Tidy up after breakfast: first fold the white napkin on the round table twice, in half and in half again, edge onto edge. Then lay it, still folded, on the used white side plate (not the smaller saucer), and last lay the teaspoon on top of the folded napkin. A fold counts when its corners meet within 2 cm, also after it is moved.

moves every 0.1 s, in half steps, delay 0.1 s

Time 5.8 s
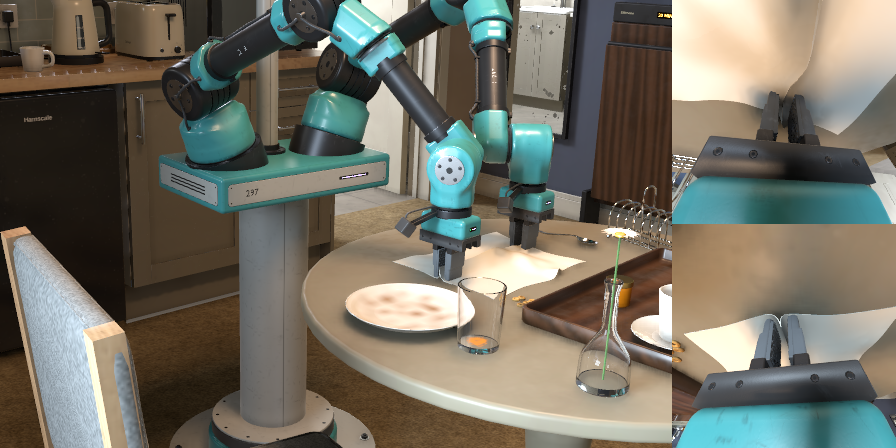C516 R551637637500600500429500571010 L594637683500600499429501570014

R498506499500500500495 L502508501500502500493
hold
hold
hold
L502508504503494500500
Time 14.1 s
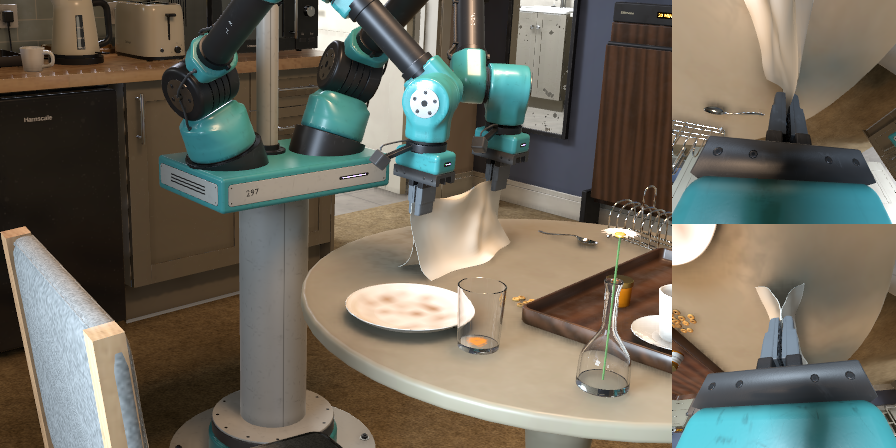C516 R536608643494600504427493568002 L577608690494600505428493569002

R416470533515492520500 L407470541516490518500
R412482535515492520500 L404480544518492519500
R413490536515492517500 L404490544515492520500
R413498536513492515500 L403498543512492517500
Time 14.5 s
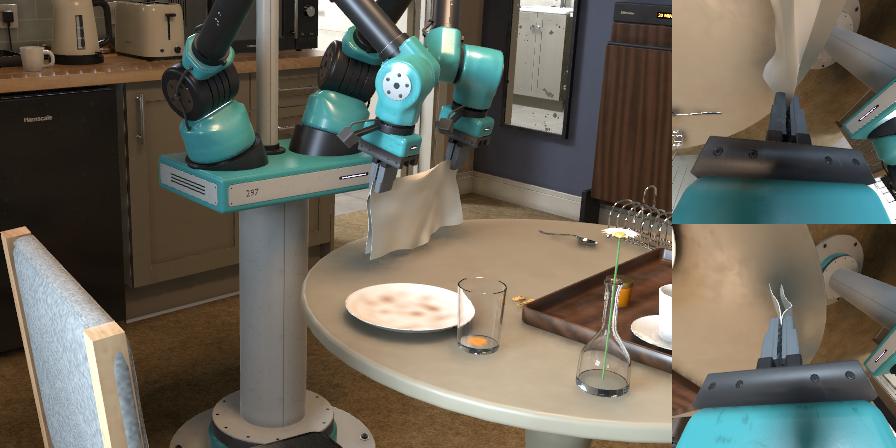C516 R518601650481597514426476563002 L557602699481597515426476563002

R413504536512494514500 L403504543512494514500
R412508535512494514500 L400508543512494514500
R412510535512494514500 L403510543512494514500
R414514535513494515500 L407516541513494515500
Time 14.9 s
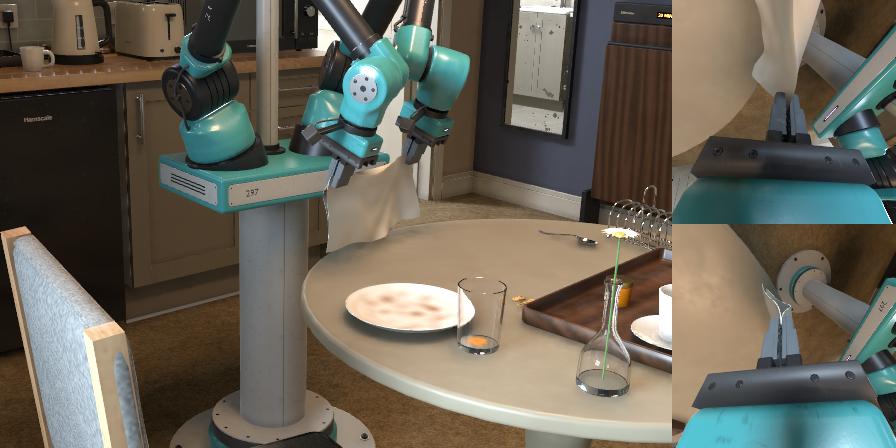C516 R499602658470593522426463556002 L536602708470593522426462556002

R425520530512496517500 L415522537515494517500
R435532528514496518500 L426532533515494520500
R449542523515496520500 L443542527514496521500
R468550515514498521500 L465552518514498521500
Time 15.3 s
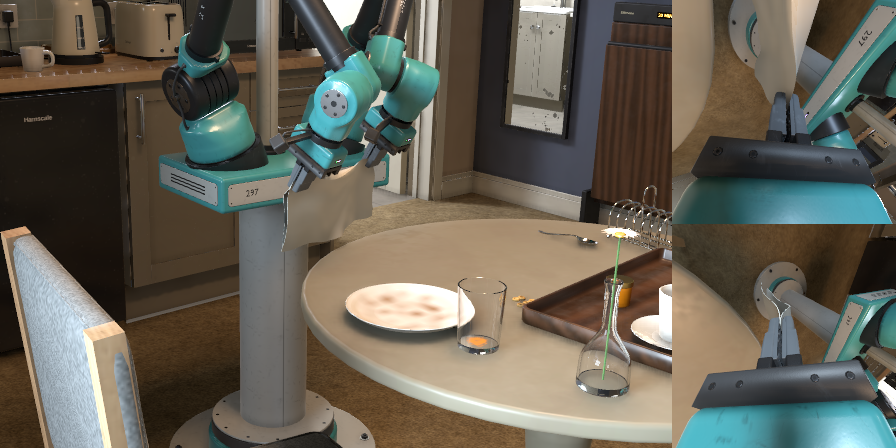C516 R482606665458586529430449549002 L517606716458586529429449549002

R488554506512500520500 L487556507514500518500
R507552495509500515500 L507552495510500516500
R518548486507500511500 L520548485509500512500
R533538478 L533540478
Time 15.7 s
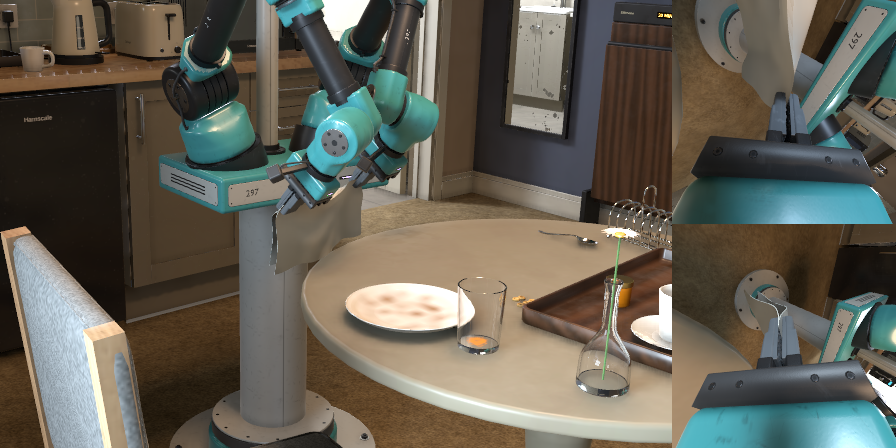C516 R478618666446576537437435543002 L513618718446576537437435543002

R542532472 L542534472
R547528469 L547528469
R547526469 L547524469
R547522469 L547522469
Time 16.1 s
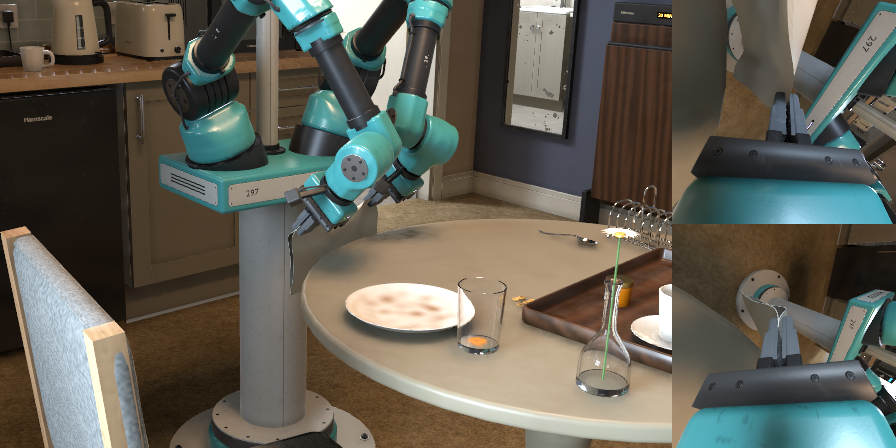C516 R487625661445574538439433542002 L521625712445574538439433542002

R549520467 L547520469
R546518467 L547520469
R545518469 L545518469
R542516472 L542516472
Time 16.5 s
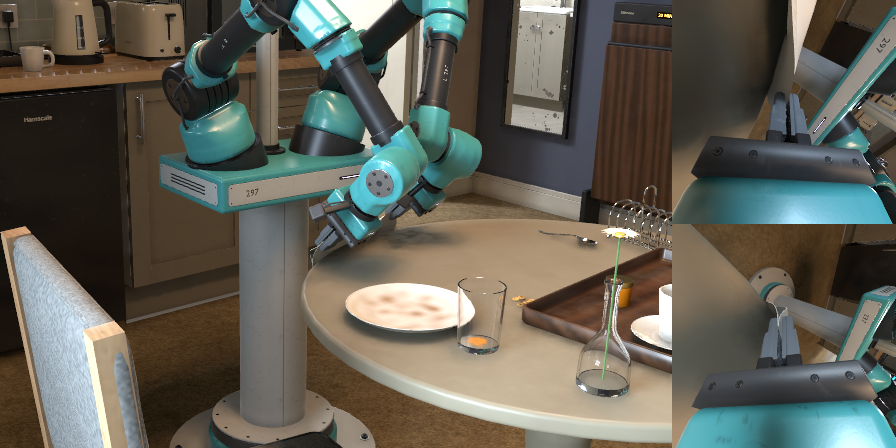C516 R498630654445574538439433542002 L532630705445574538439433542002

R538514474 L539514472
R534512476 L537512476
R533512478 L532512479
R526510483 L526508483
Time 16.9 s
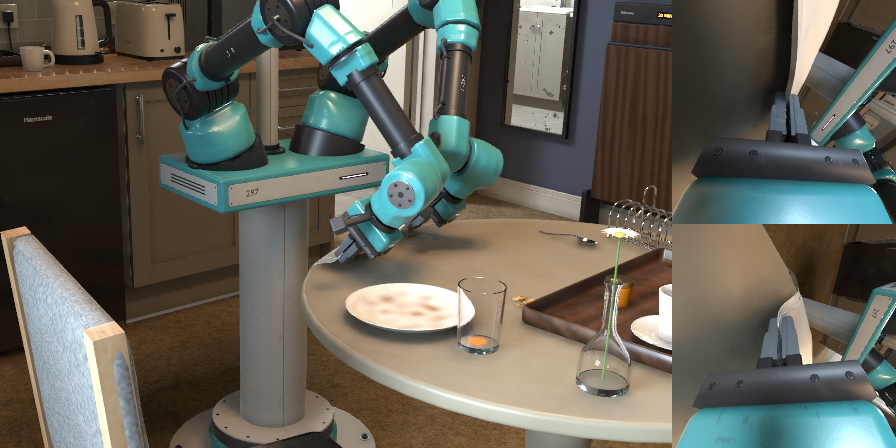C516 R506633648445574538439433542002 L541633699445574538439433542002

R520506488 L521506486
R515504491 L515504491
R511502493 L509504495
hold
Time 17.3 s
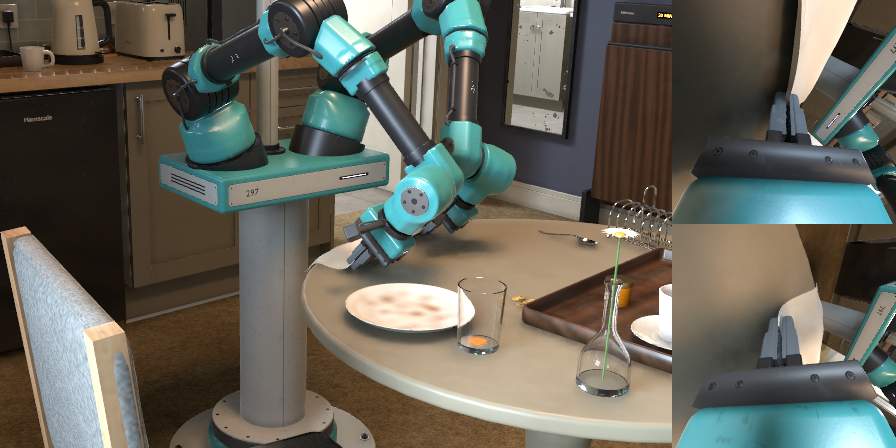C516 R511634645445574538439433542002 L546635696445574538439433541002

hold
hold
hold
hold
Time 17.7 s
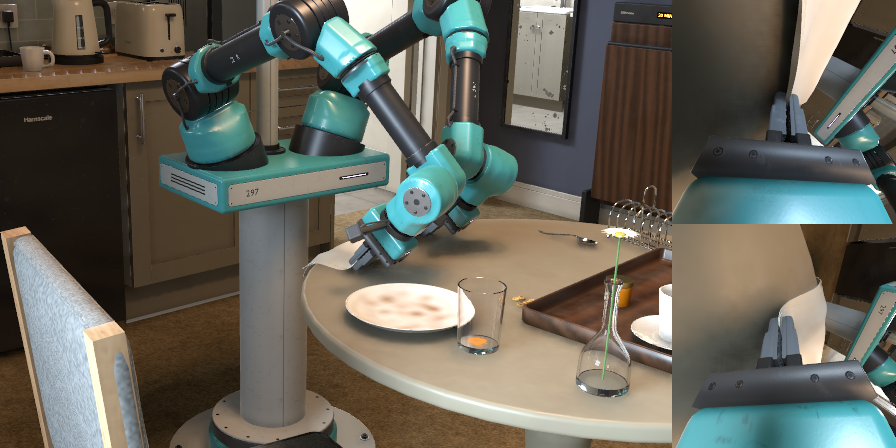C516 R512634644445574538439433542002 L546635696445574538439433542002

hold
hold
hold
hold
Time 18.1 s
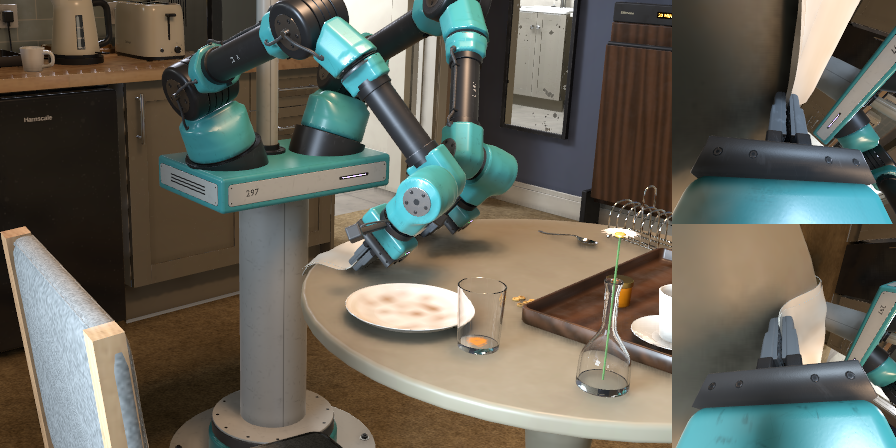C516 R512634644445574538439433542002 L546635696445574538439433542002

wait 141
R499500502502500501510
R497498500502500501518
R496496502
R495494503500500500512
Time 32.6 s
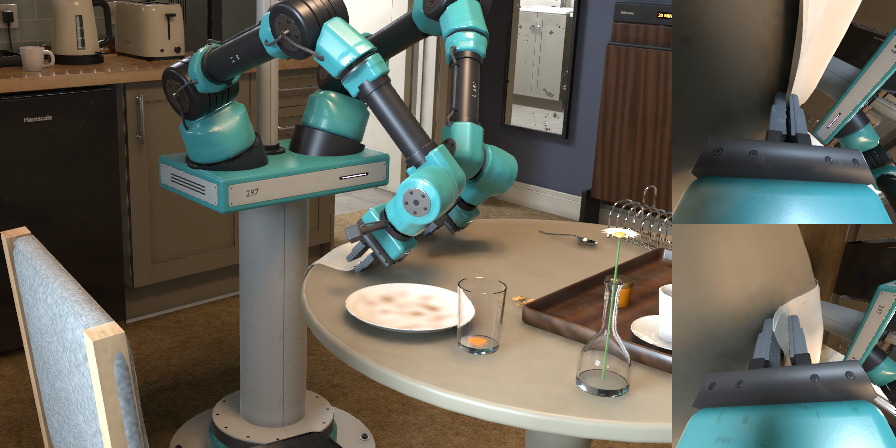C516 R511634644444574538439432542018 L546635696445574538439433542002

R495494503
R499494502
R507490495
R516488490
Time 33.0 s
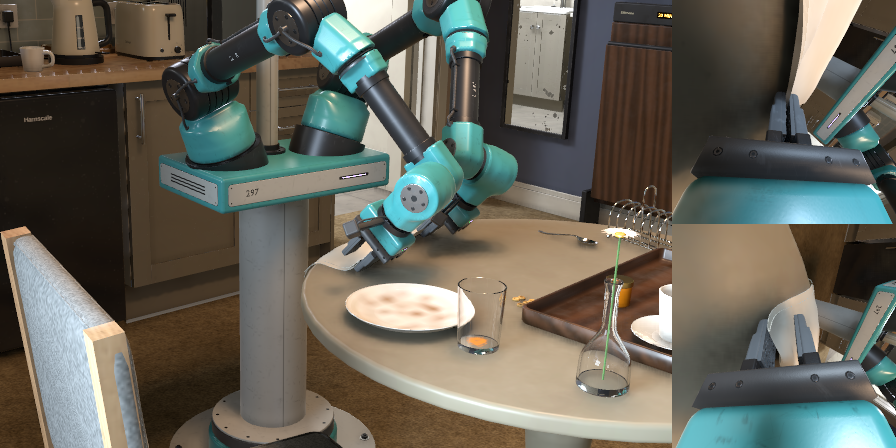C516 R511632645444574538439432542026 L546635696445574538439433542002

R518482486
R516476490500498500519
R503462505503500500500
R492454527508502499536
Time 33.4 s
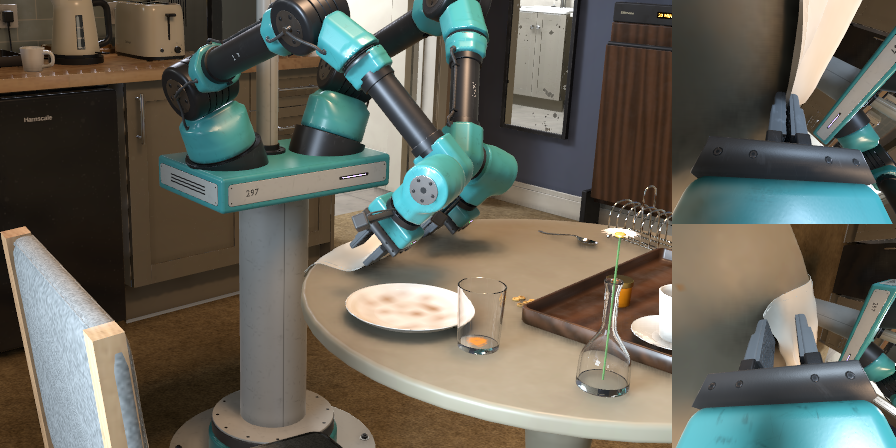C516 R514628643444574538439432541033 L546635696445574538439433542002

R482454555518504496500
R479458582529508495500
R477460601537510496500
R478462610541510496500
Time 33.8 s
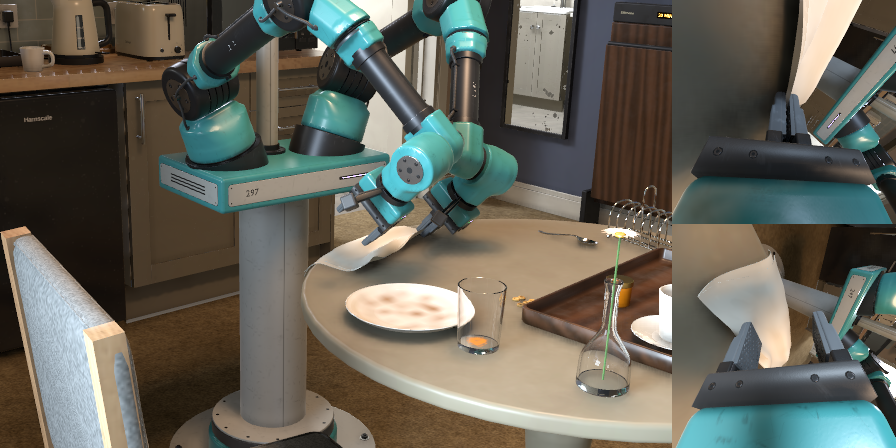C516 R510618657448568552439428532065 L546635696445574538439433542002

R478460612544512496500
R477456614545514495500
R481454615546516493500
R485450610548518494500
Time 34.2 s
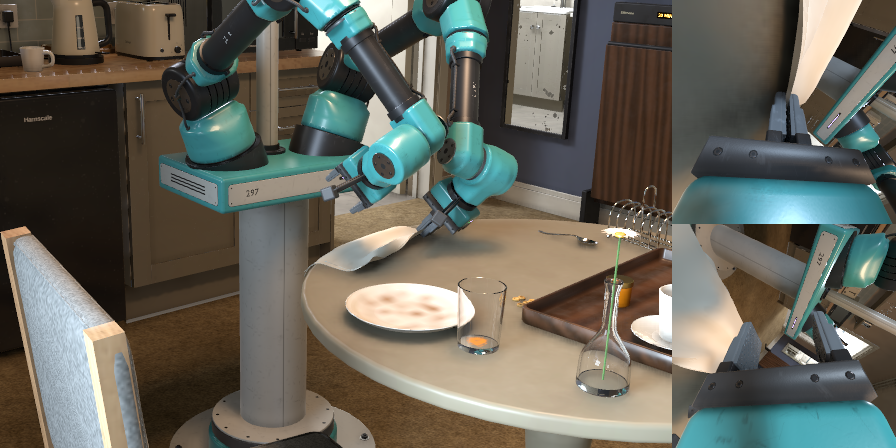C516 R505609682456549576438423514065 L546635696445574538439433542002

R486448611548520494500
R492444611548524494500
R497442607551528494500
R501440602553532494500
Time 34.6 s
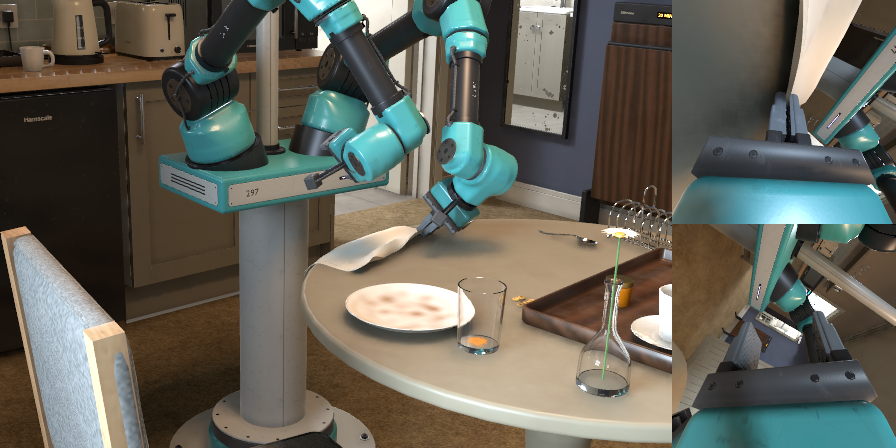C516 R502597706472520594435424497065 L546635696445574538439433542002

R507442595554536496500
R515444588554540499500
R522450576553544501500
R527460559549548503500
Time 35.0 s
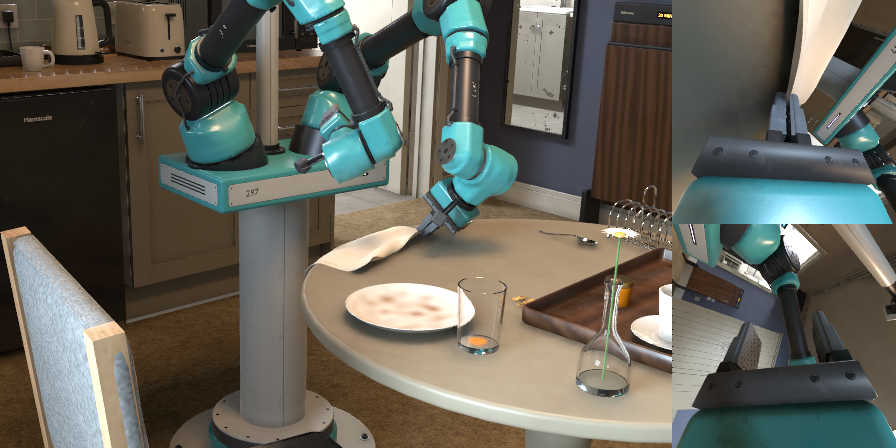C516 R504584727499481598431429486065 L546635696445574538439433542002

R532474543546550506500
R538486530545554510500
R540502514540554514500
R543520503536556518500
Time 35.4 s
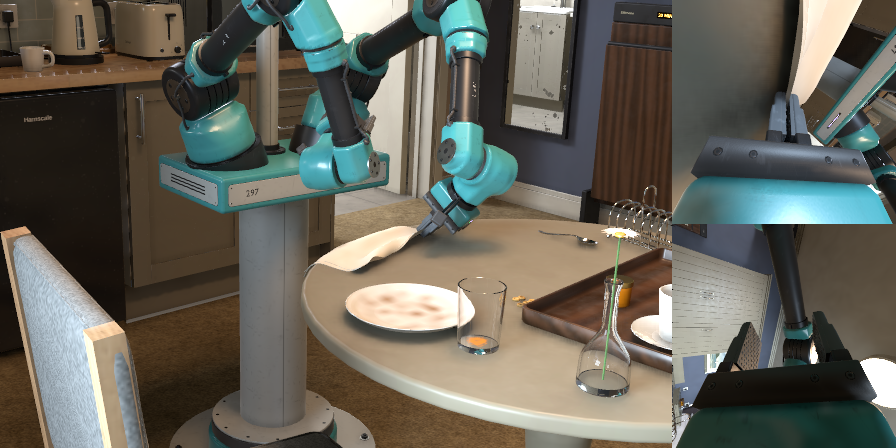C516 R512579736536451579430430489065 L546635696445574538439433542002

R542538492534554524500
R540556485532556527500
R534572479527556531500
R531588473526554535500
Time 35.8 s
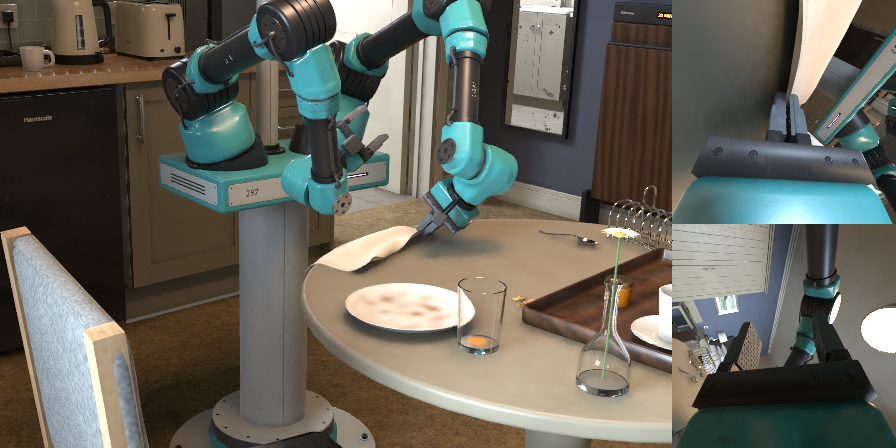C516 R521588734572446544441419498065 L546635696445574538439433542002

R523602470522552537500
R513614470518550539500
R503618470515548540500
R497622472514544541500
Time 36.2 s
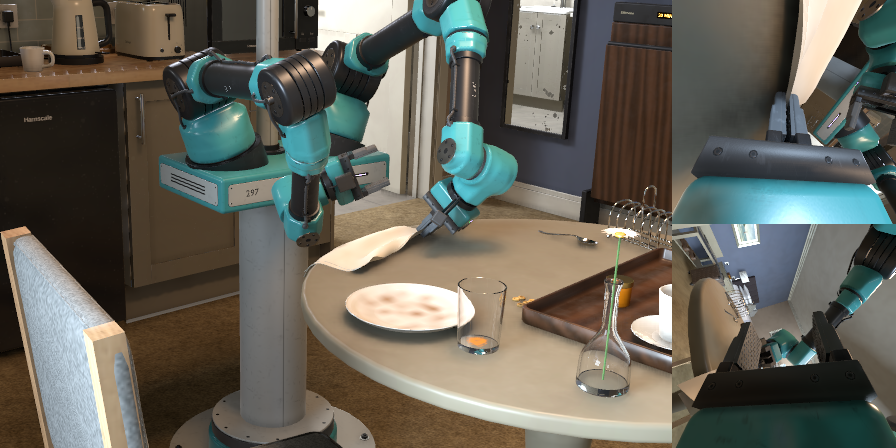C516 R525610727594466504466406503065 L546635696445574538439433542002

R489618476512540540500
R483608479509536537500
R485580486506526528500
R491552493504516518500
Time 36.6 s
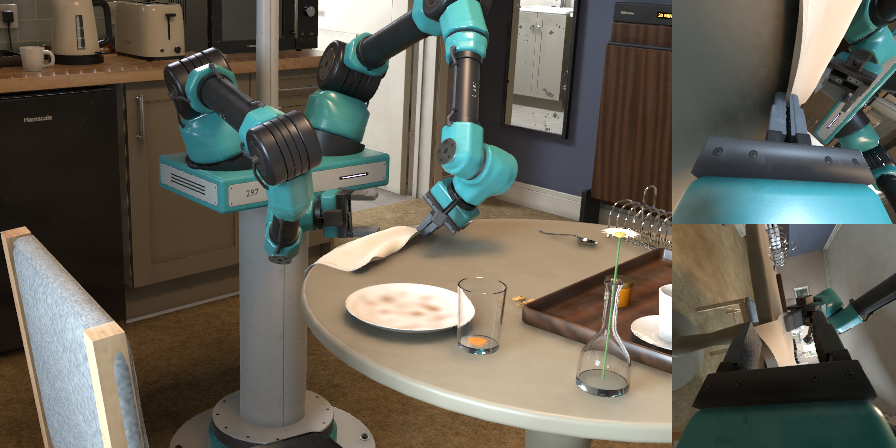C516 R523635722597494475494400502065 L546635696445574538439433542002

R495526496
hold
hold
hold
R507502495502500501505
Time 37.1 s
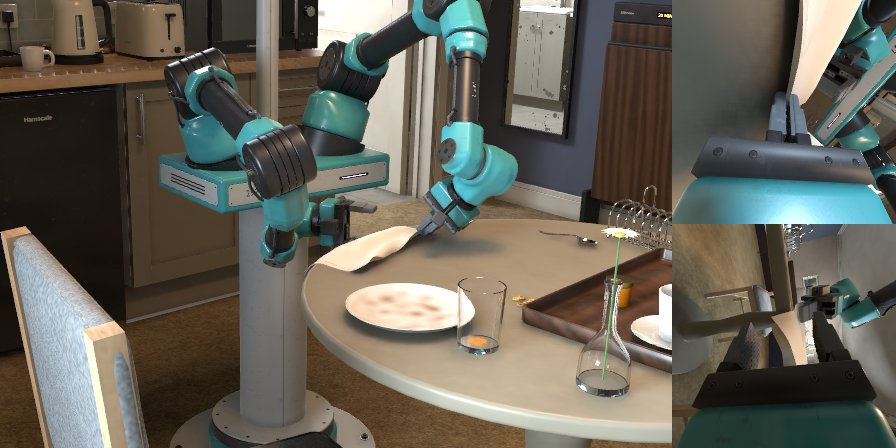C516 R522640721595499470500400501065 L546635696445574538439433542002

R514502488
R525502481
R531502476500502500500
R534500473
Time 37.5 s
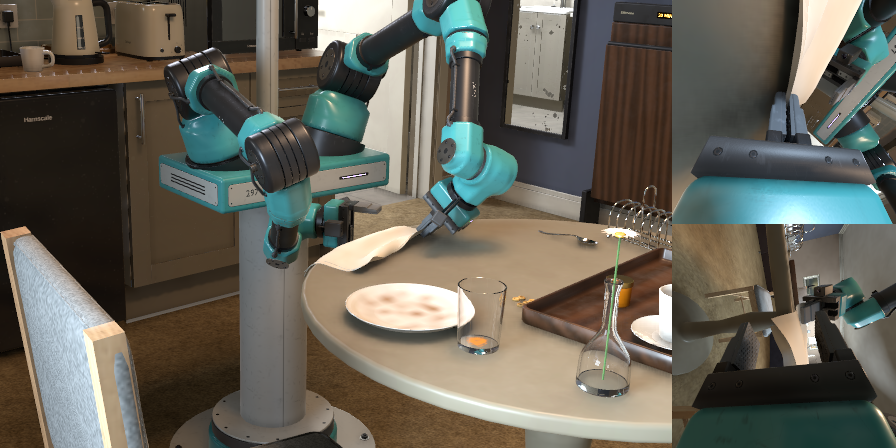C516 R525640719595500470500400500070 L546635696445574538439433542002

R533500475
R529496479
R521492486
R509486495
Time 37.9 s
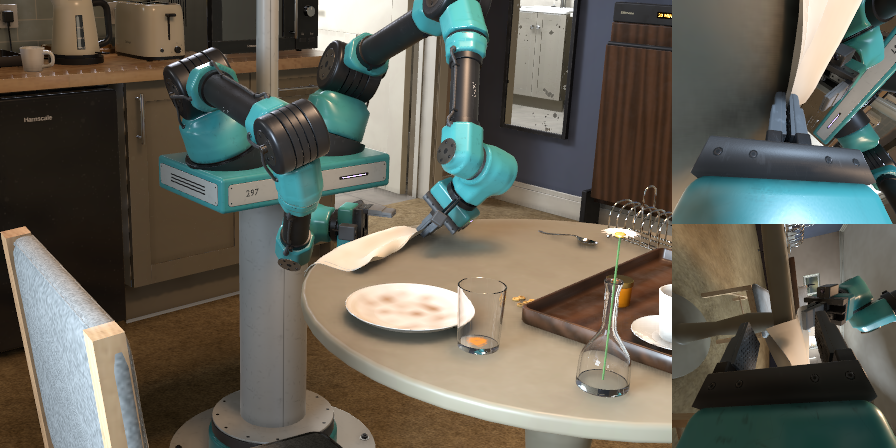C516 R532640714595500469500400500070 L546635696445574538439433542002

R498484503500500500493
R493488509
R491492511500500500483
R494494511
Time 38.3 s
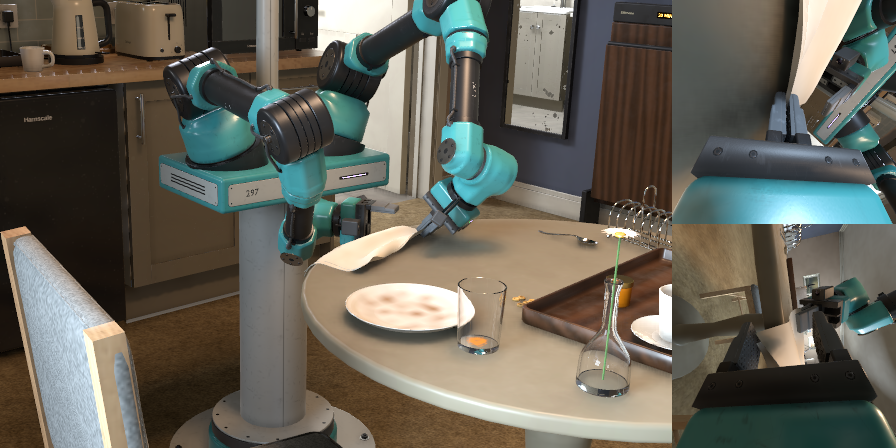C516 R533637714595500469500400500063 L546635696445574538439433542002

R497496508500500500487
R498498503
hold
R499500502
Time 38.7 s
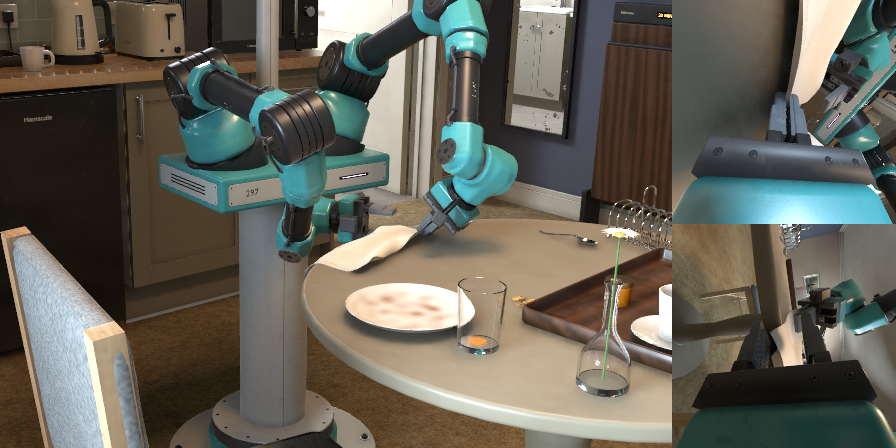C516 R532636716595500469500400500041 L546635696445574538439433542002

hold
R499500502
hold
hold
R500502500
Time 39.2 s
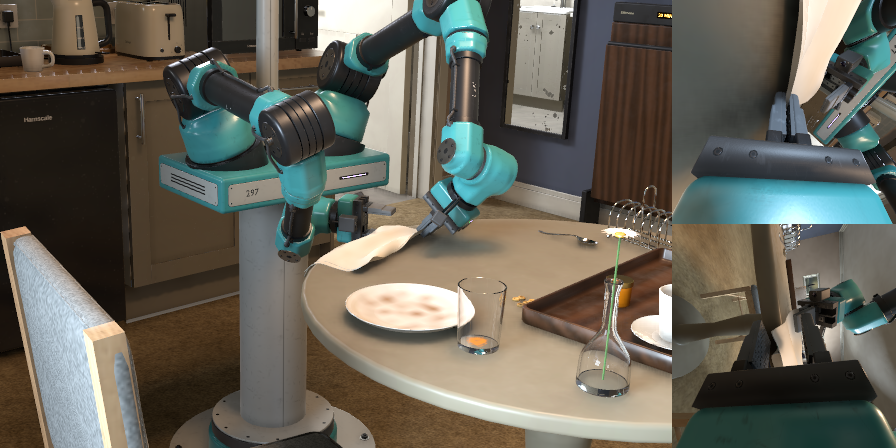C516 R531636716595500469500400500041 L546635696445574538439433542002

hold
R499500502
R499500502500500500460
hold
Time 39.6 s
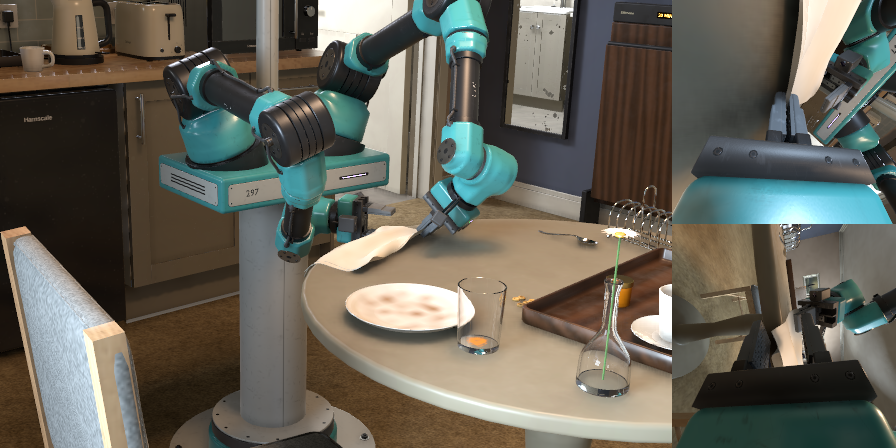C516 R531636716595500469500400500041 L546635696445574538439433542002

hold
hold
hold
hold
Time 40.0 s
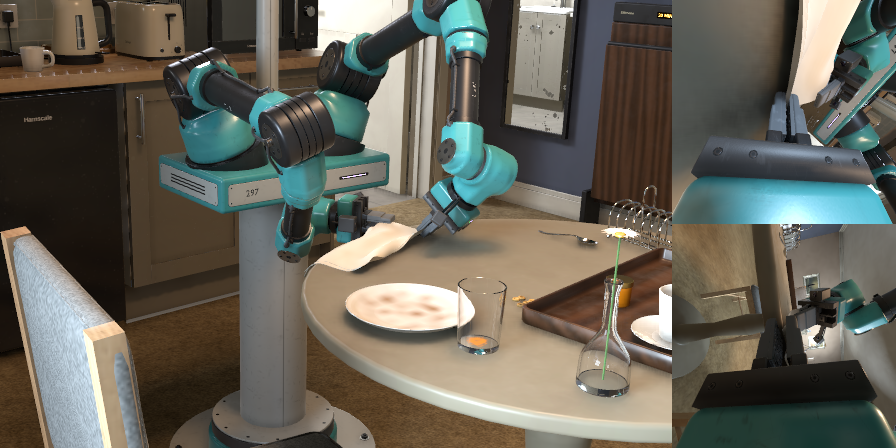C516 R531636716595500469500400500005 L546635696445574538439433542002

hold
hold
hold
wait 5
R500496497507500498500 L498496499506494499500
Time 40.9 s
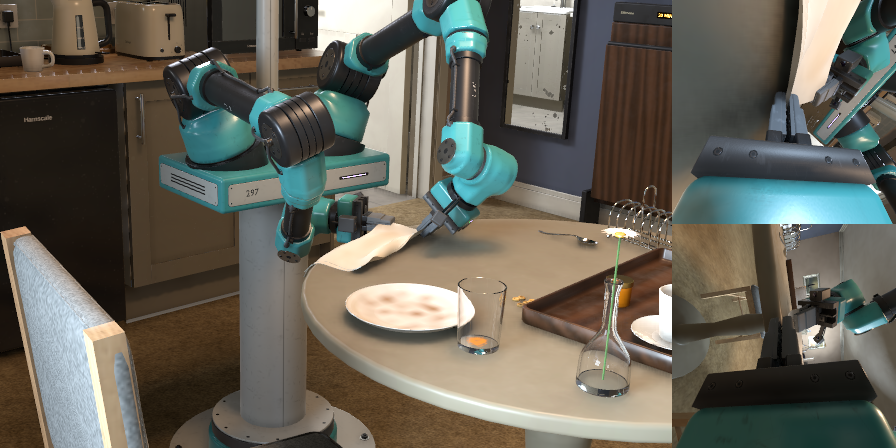C516 R531636716595500469500400500002 L546635696445574538439433542002

R498492496518500494500 L498490496511486496500
R498486493530498491500 L497484495520476490500
R498480493541498486500 L497478495528468487500
R497476490551500484500 L495474493535462484500
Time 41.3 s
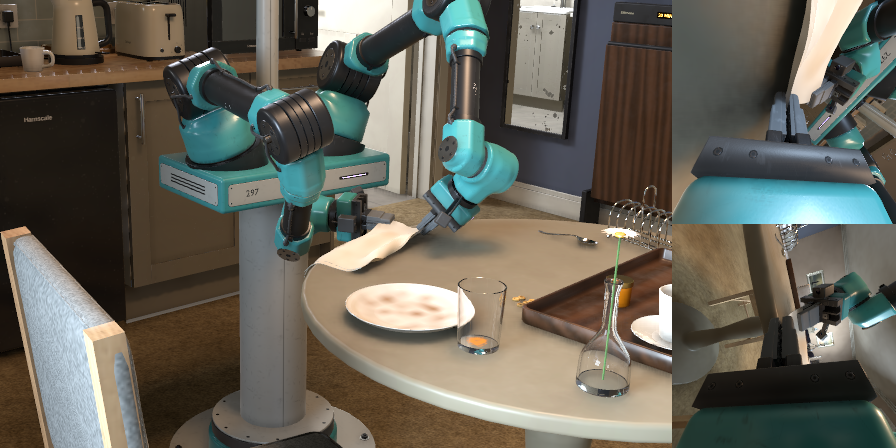C516 R531635715595500470496401487002 L546633695443573539433432529002

R496474489555500482500 L493472492538458484500
R494470485559500480500 L491470488539456482500
R492470481559502480500 L491468485540456481500
R492470478557504479500 L488470483540458478500
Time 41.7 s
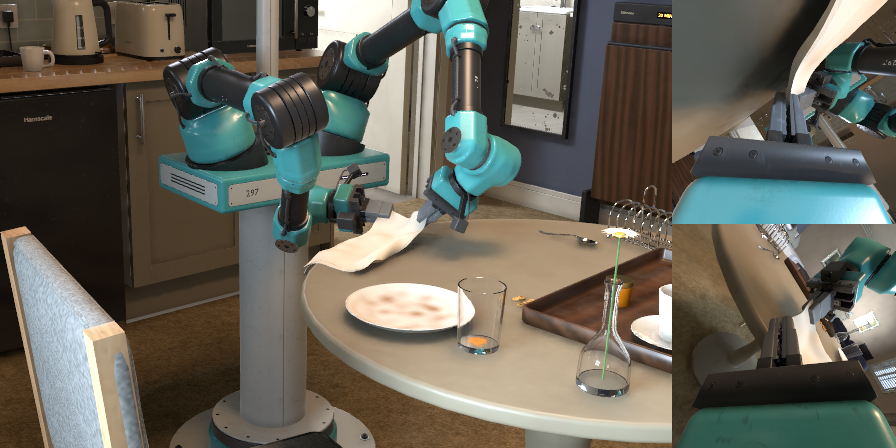C516 R530629713596500470484416448002 L545627693440569540422439487002

R491468475560506478500 L486470482540458478500
R488466473559506480500 L488470480540460478500
R485466473559508480500 L487468477541458476500
R483470469557508479500 L483472476539460477500
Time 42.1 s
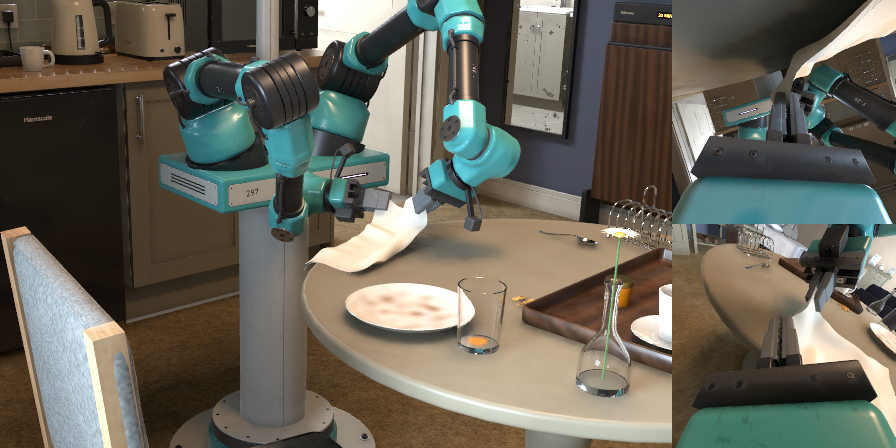C516 R528622707594499467471449419002 L542620689438566542424462447002

R479472466557510476500 L482474471539460477500
R474476459557512473500 L479476466538460474500
R470478454557516473500 L475478460538458474500
R467482451554516474500 L472482458537460473500
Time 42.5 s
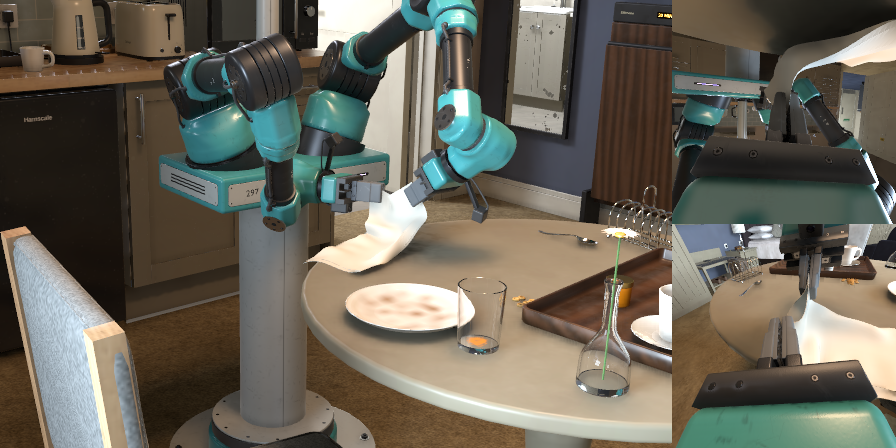C516 R524615700591498460460494409002 L537614683437565543441495420002

R464484449554516474500 L473484456537460473500
R461490446553516471500 L470488454537460473500
R460496444552516469500 L470496454537460473500
R457508441550516468500 L465508450534460473500
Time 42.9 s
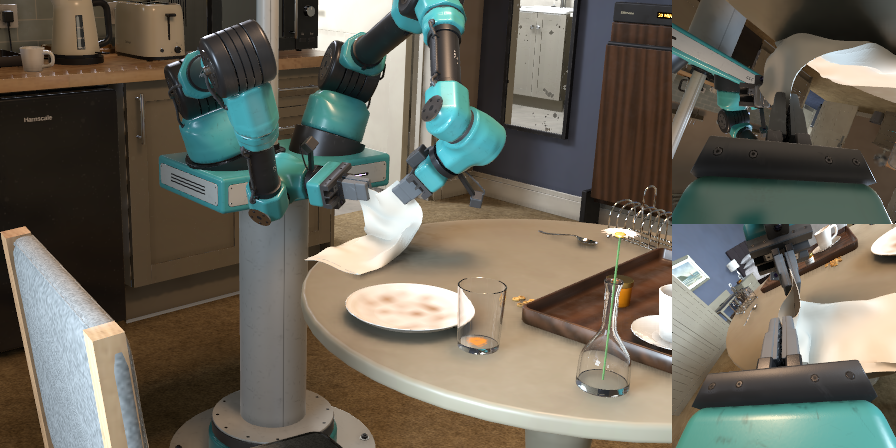C516 R517611688585498448453538421002 L531611674437566542470529409002

R456516440549516467500 L467518448532460472500
R456522440547516466500 L467524448532460472500
R454528439546516465500 L464528449531460471500
R454534439543516465500 L465536450529462472500
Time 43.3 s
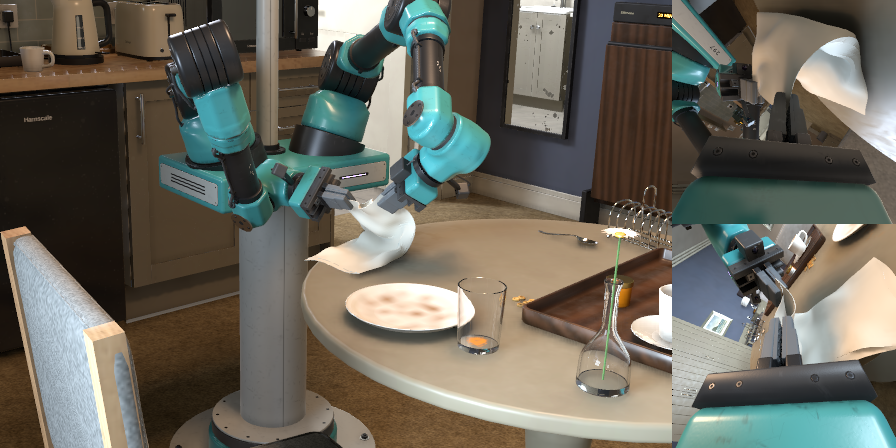C516 R507614675578498437460575447002 L524614663439568541505555416002

R458536444539516467500 L467540454525464474500
R463538450535514469500 L472542458523466477500
R466536458529512472500 L476538463520472480500
R476526469520508480500 L481528475514480485500
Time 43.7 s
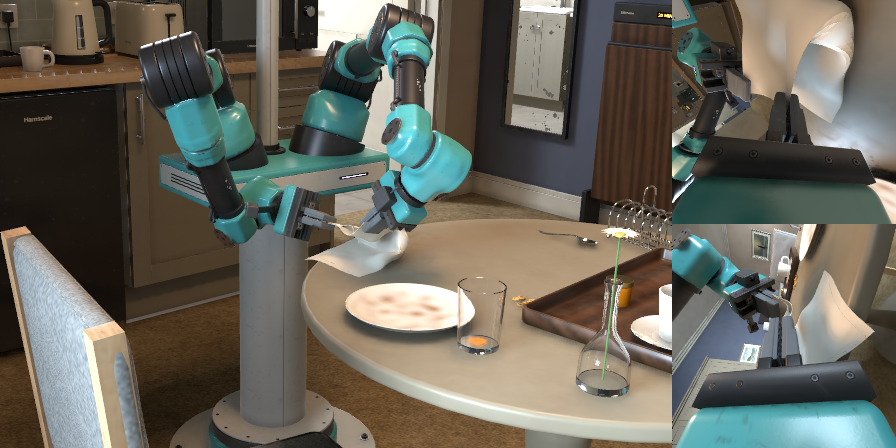C516 R498622662570499428478595477002 L517622652442572539538566435002

R483518479513506487500 L487520485507486491500
R493508492 L496510492504492495500
R498502499501502498500 L500502497
R500500500
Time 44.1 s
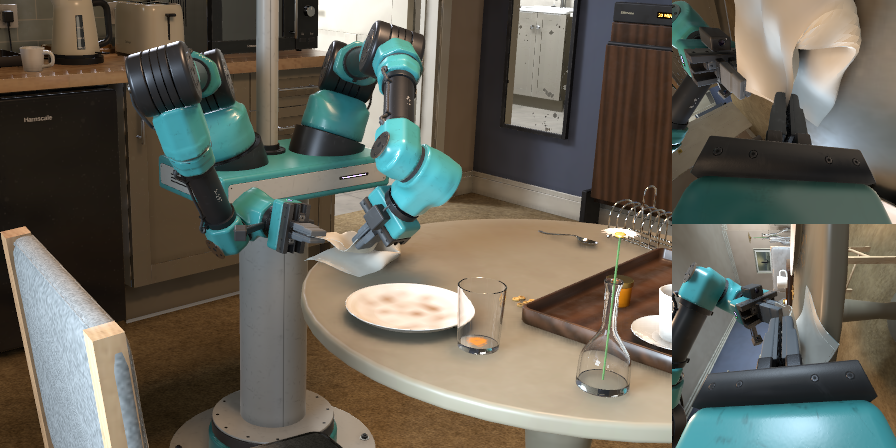C516 R494626658566500425487598488002 L514627648443573538550567445002

hold
hold
R502504501502500497500 L498506496502504497500
R503510500508500493500 L496514492504506495500
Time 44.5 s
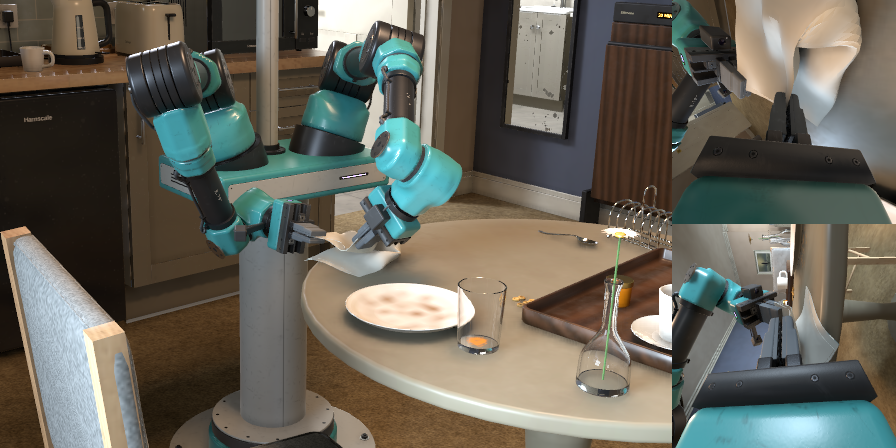C516 R494626658566500425487599488002 L514627648444573538550567445002

R506518499510500490500 L493524487506510492500
R506522502513500487500 L494530482507512488500
R503522505513502487500 L490530487507512488500
R499518507510502487500 L489522491505508491500
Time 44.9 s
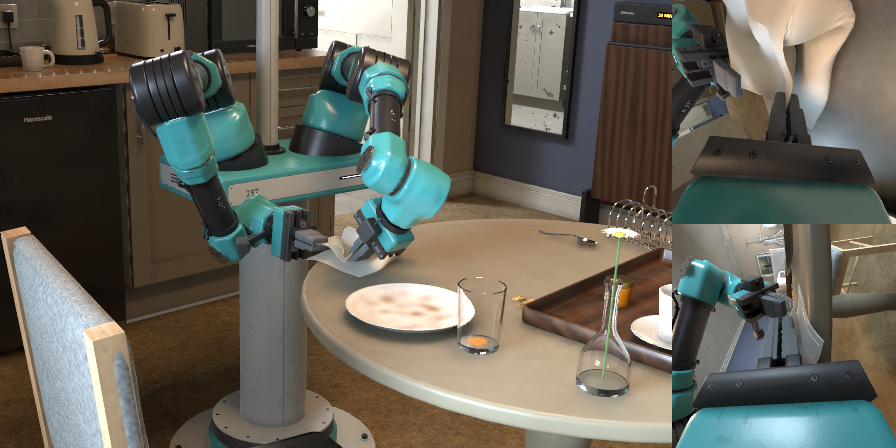C516 R495630658566500425496600497002 L513632645452575546550566445002

R497510508506500492500 L490514497504504495500
R497504508 L493508502501502498500
R498500506 L496504502
R498500503
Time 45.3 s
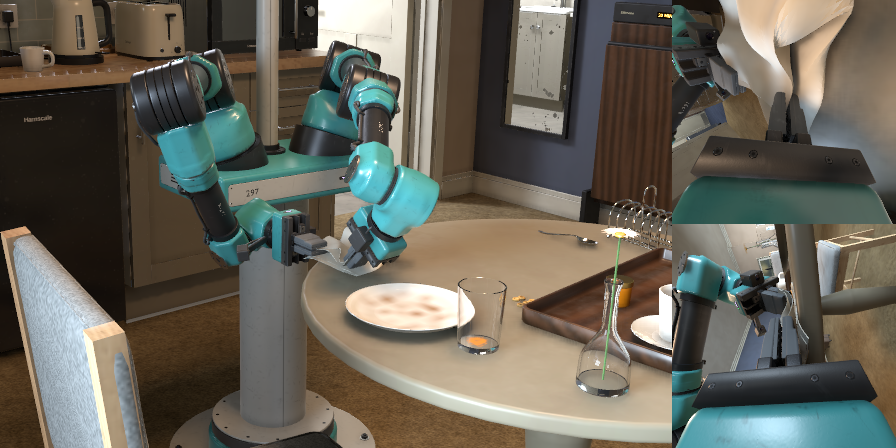C516 R495632659565500424500600500002 L511634645456575550550566444003

hold
hold
R502498501500500500510
R502496501500500500514
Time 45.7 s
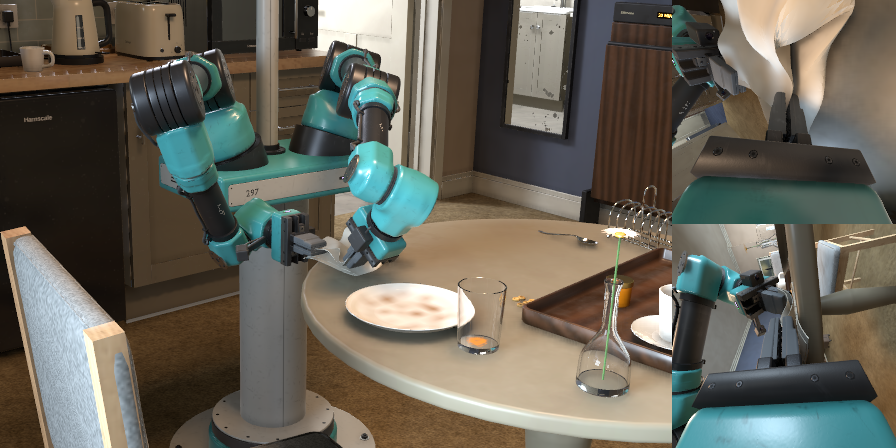C516 R495632659565500424500600500002 L511634645456575550550566444003

R499494502
R498494499500498500511
R499494502
R495494506500500500506
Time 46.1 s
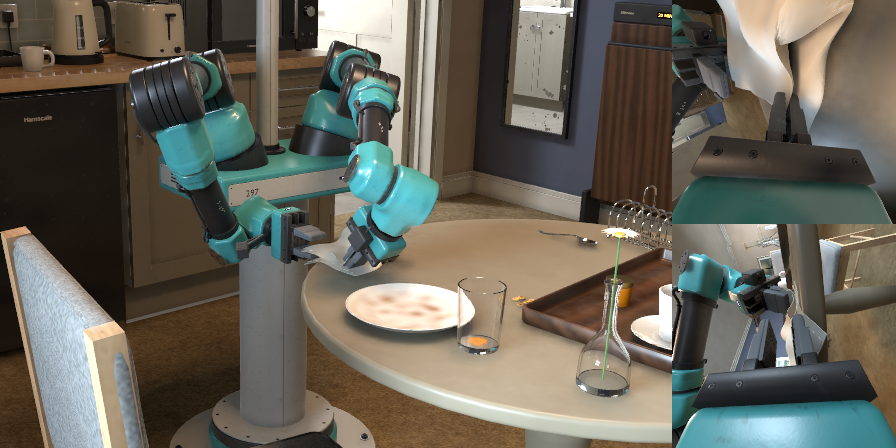C516 R495631659565500424500600500024 L511634645456575550550566444003

R489494514
R481496521500500500509
R475500529
R474502530500496500512
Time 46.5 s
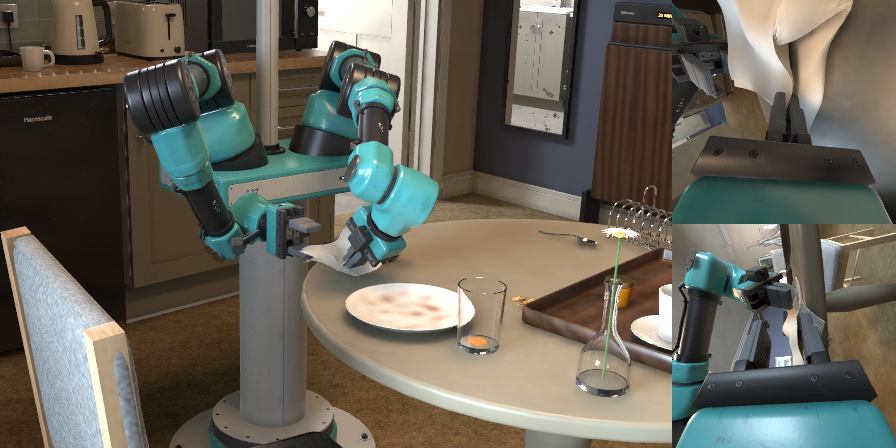C516 R491630663565500424500600500039 L511634645456575550550566444003

R477510523500486500500
R483518515500474500515
R489524504498462499500
R492528497498454499511
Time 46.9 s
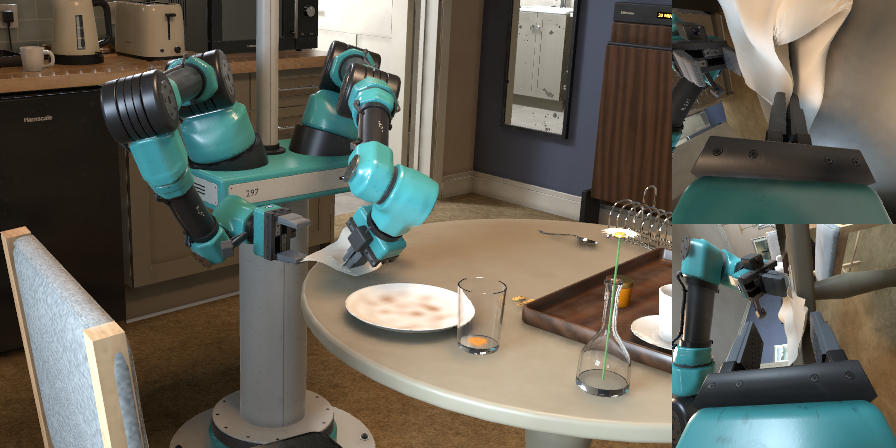C516 R487633668575500434500600500063 L511634645456575549550566444003

R494530495500450500500
R494530495502452501500 L500502500
R494524495502464501500
R495516496500476503500
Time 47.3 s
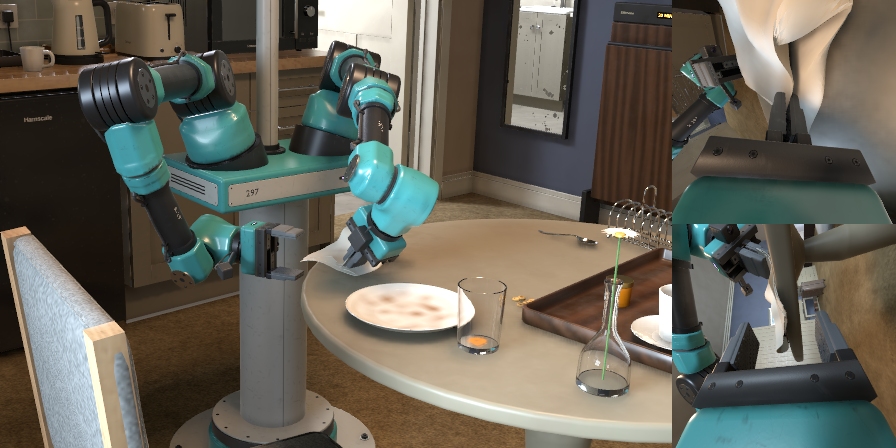C516 R485639667593499464501600500070 L511634645456575549550566444003

R498508499499488502500
hold
hold
hold
R507498495500500500493
